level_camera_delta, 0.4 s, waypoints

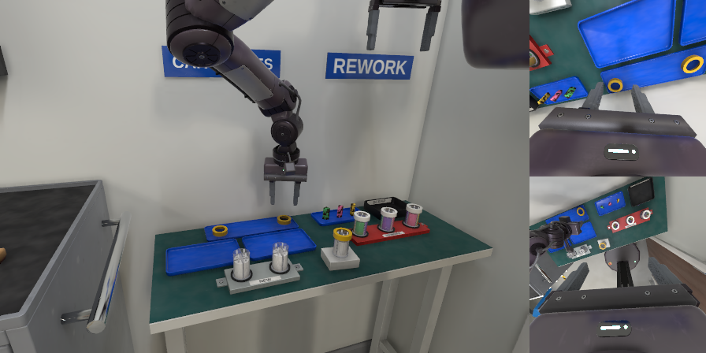R 286 -58 682, 0 100 0, 100 0 8, 110. L 60 336 736, 1 99 17, -100 0 6, 52. Base. Camera 439, 1 34 94, 100 -2 0

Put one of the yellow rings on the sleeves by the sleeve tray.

R500500501500500500500 L507547552504488500500 B500500500
